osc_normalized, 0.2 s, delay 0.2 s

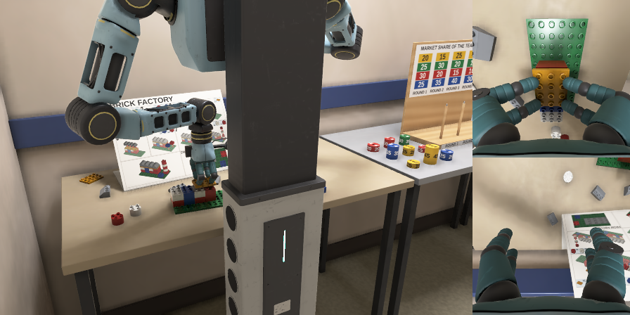R 367 -187 256, 0 0 -100, 0 100 0, 112, tips 19 -66 131, 19 66 131, -19 66 131, -19 -66 131. L 181 68 56, 1 0 -100, -99 12 -1, 28, tips 19 22 109, 19 -23 109, -19 -22 109, -19 22 109. Base. Camera -775 386 510, 86 -38 -35, -41 -91 -2

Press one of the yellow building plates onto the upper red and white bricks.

[0.000, 0.000, 0.000, 0.000, 0.000, 0.000, -1.00, 0.000, 0.000, 0.000, 0.000, 0.000, 0.000, 0.000, 0.000, 0.000, 0.000, 0.000, 0.000, -0.001, 0.000, -0.014, 0.000, 0.000, 0.000, 0.76, 0.000, 0.000, 0.000, 0.000, 0.000, 0.000, 0.000, 0.000, 0.000, 0.000, 0.000, 0.000, 0.000, 0.000, 0.000]
